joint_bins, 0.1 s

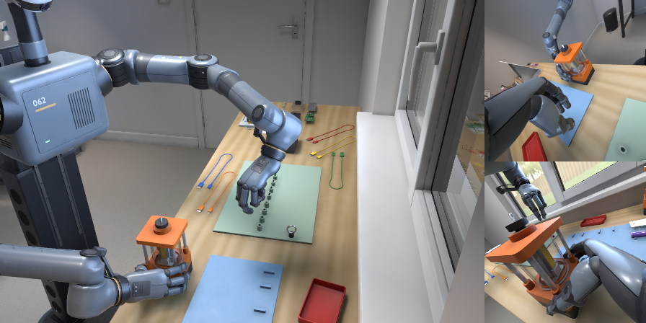R joints 28 53 -43 91 123 -43 -7, 528 -86 59, -39 77 -50, 89 45 0, 92, tips 17 -10 122, 28 98 125, 6 100 125, -17 98 122. L joints 79 45 -76 60 128 -75 -77, 648 142 166, -1 1 -100, 19 98 1, 20, tips 17 -29 123, 25 -65 125, 6 -65 125, -13 -40 67. Torso joints 676. Base. Camera 1133 -595 797, -50 71 -49, 83 56 -3

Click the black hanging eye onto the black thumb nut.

128 128 128 128 128 128 128 205 128 128 128 128 128 128 128 128 128 128 128 128 123 132 128 125 125 141 140 54 128 128 128 128 128 128 128 128 128 128 128 128 128 128 128 128
